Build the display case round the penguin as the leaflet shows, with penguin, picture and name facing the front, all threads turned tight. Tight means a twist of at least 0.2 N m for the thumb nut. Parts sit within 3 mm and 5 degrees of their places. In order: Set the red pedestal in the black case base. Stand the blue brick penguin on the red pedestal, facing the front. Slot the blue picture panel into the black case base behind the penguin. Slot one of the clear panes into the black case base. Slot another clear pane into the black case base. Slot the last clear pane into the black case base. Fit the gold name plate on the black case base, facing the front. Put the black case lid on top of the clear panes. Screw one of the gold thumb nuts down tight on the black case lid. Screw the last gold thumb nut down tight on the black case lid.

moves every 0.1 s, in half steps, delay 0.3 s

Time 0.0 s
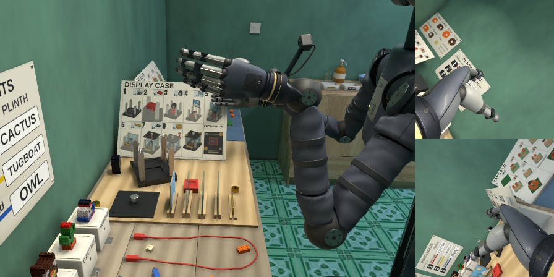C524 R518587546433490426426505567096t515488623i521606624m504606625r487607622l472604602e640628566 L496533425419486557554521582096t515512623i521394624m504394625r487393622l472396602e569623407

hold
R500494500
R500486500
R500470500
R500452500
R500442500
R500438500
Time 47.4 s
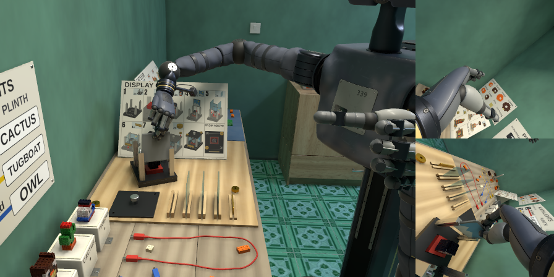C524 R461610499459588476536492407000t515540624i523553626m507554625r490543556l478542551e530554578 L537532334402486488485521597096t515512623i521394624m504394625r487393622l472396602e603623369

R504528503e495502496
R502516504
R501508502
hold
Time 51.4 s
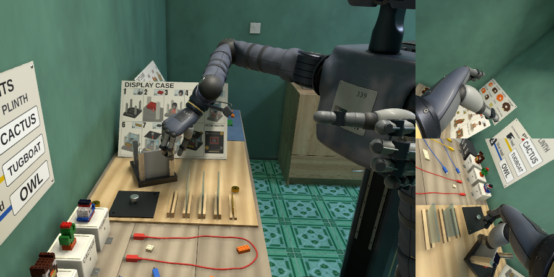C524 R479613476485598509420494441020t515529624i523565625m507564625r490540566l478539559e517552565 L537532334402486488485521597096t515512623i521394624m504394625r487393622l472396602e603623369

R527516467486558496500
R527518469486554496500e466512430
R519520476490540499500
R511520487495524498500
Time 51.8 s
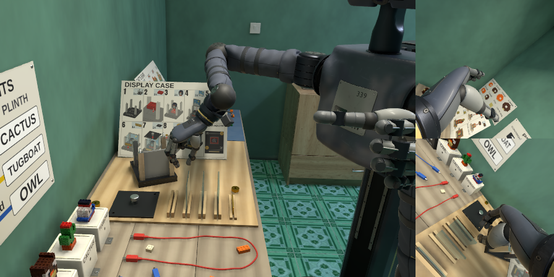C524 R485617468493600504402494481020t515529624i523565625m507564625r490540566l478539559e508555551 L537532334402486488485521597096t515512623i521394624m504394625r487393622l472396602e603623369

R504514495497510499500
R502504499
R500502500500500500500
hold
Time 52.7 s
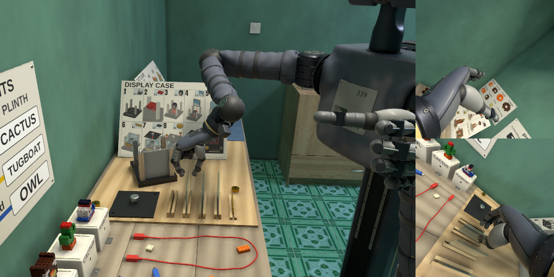C524 R488621465495600500400495502020t515529624i523565625m507564625r490540566l478539559e504557543 L537532334402486488485521597096t515512623i521394624m504394625r487393622l472396602e603623369

R498528501i500495500m500495500
R500518500t500505500i500495500m500495500
Rt500505500i500495500m500495500
Rt500505500i500495500m500495500
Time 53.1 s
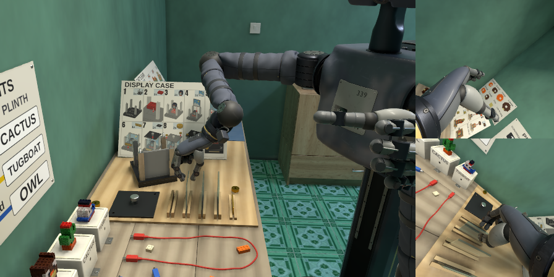C524 R487626465496600500400496503011t515534625i523561625m506560625r490540566l478539559e504560543 L537532334402486488485521597096t515512623i521394624m504394625r487393622l472396602e603623369

Rt500505500i500495500m500495500
Rt500502500i500495500m500499500
Rt501506498i500498499m500498499
Rt502514495i499495498m500495497r500501498l501501498
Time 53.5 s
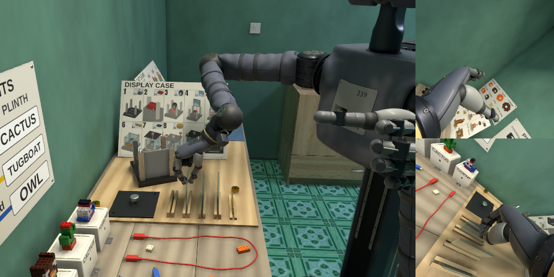C524 R487627465496600500400496503002t515538625i524555626m506555626r490540566l478539559e504561543 L537532334402486488485521597096t515512623i521394624m504394625r487393622l472396602e603623369

Rt502522491i498492496m499491495r500500497
R500498500t502522491i498490496m499490495r500500497l501501497
R500488500t502522491m499489495r500500497
R498476501i497490496r500500497l501500498
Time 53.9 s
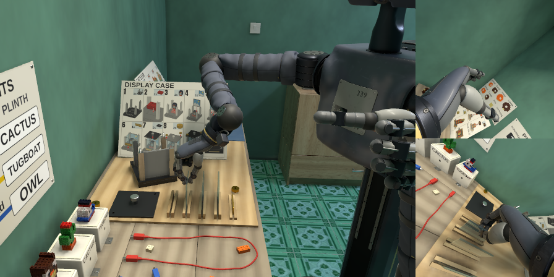C524 R487627465496600500400496503000t515540624i524554626m507555625r490540564l479539558e504561543 L537532334402486488485521597096t515512623i521394624m504394625r487393622l472396602e603623369

R492456507500498500500r500500497l500500498
R484436516502496499500r500500497l500500498e509464529
R469426531502492499500e522458547
R455424543500488500500r500501497l500501498e532460567
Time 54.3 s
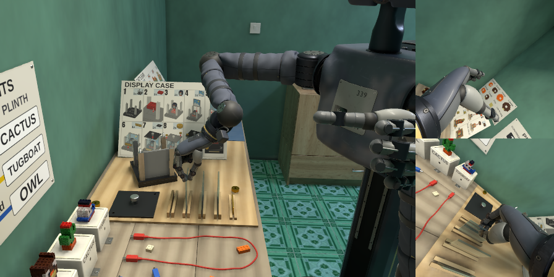C524 R487622466496600500400496502000t515541624i523554625m507554625r490540561l479540555e505559544 L537532334402486488485521597096t515512623i521394624m504394625r487393622l472396602e603623369

R444428551500484500500
R440432556500482500500
R436438558500482500500r500501499l500501498
R434442559498484501500
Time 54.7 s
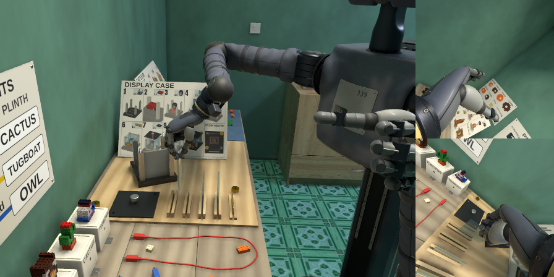C524 R478606474496600500400496494000t515541624i523554625m507554625r490541558l478541553e511551556 L537532334402486488485521597096t515512623i521394624m504394625r487393622l472396602e603623369

R433444560498482501500
R432452563501482502500r499501499
R427464567501480502500e527494528
R427480567500480500500
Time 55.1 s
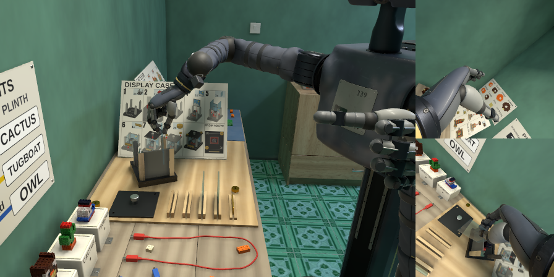C524 R464593487496600499402496481000t515541624i523554625m507554625r490542557l478542551e520549568 L537532334402486488485521597096t515512623i521394624m504394625r487393622l472396602e603623369

R433496562498482501500
R446512550501486502500
R466516530501490502500
R486516512
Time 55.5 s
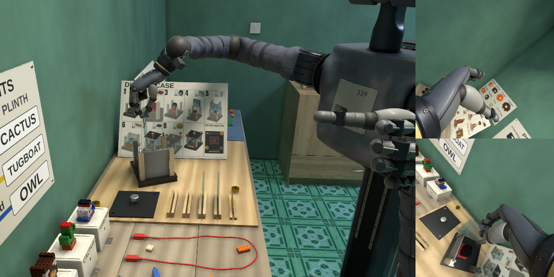C524 R449589500496600498406496467000t515541624i523554625m507554625r490542556l478542551e524549572 L537532334402486488485521597096t515512623i521394624m504394625r487393622l472396602e604623369

R496510505
R499504503
R501502502
hold
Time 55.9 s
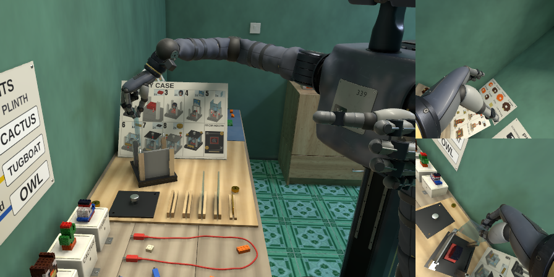C524 R444592505496600498407495463000t515541624i523554625m507554625r490542556l478542551e524550573 L537532334402486488485521597096t515512623i521394624m504394625r487393622l472396602e604623369

hold
hold
R504504498499496503500
R504508500498494505500
R504512503498494505500
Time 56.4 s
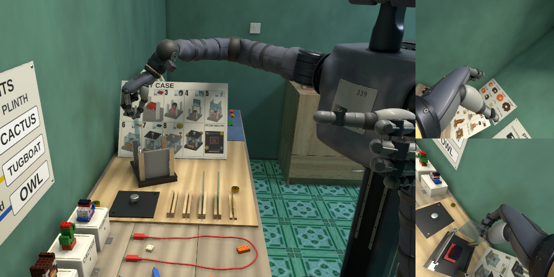C524 R444592505495600498407495463000t515541624i523554625m507554625r490542556l478542551e524550573 L537532334402486488485521597096t515512623i521394624m504394625r487393622l472396602e604623369

R503512501
R500508500
hold
hold
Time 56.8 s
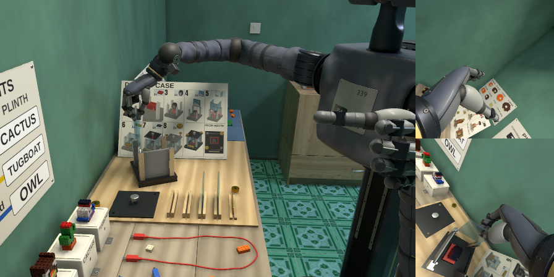C524 R444594505492600497409492460000t515541624i523554625m507554625r490542556l478542551e526551574 L537532334402486488485521597096t515512623i521394624m504394625r487393622l472396602e604623369

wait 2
R500502500500502500500
R498504501
R500508500
R500510500
